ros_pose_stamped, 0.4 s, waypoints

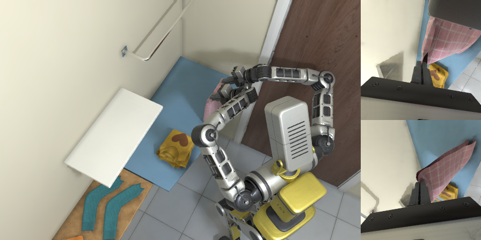R 545 -66 296, 61 48 -63, -59 -26 -77, 2. L 498 37 297, 68 36 -64, -59 -26 -77, 2. Base. Camera -145 624 1554, 43 -27 -86, -53 -85 0
right_pose: {position: {x: 0.5445, y: -0.0665, z: 0.2965}, orientation: {x: -0.778, y: 0.458, z: -0.154, w: 0.401}}
right_gripper: {position: 0.0021}
left_pose: {position: {x: 0.4984, y: 0.0366, z: 0.2967}, orientation: {x: -0.766, y: 0.484, z: -0.208, w: 0.369}}
left_gripper: {position: 0.0019}
base: {forward: 0.0000, left: 0.0000, turn_left: 0.000}

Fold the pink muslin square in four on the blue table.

right_pose: {position: {x: 0.5790, y: -0.0516, z: 0.2766}, orientation: {x: -0.778, y: 0.458, z: -0.155, w: 0.402}}
right_gripper: {position: 0.0000}
left_pose: {position: {x: 0.5328, y: 0.0515, z: 0.2760}, orientation: {x: -0.766, y: 0.484, z: -0.209, w: 0.368}}
left_gripper: {position: 0.0000}
base: {forward: -0.0001, left: 0.0001, turn_left: 0.000}
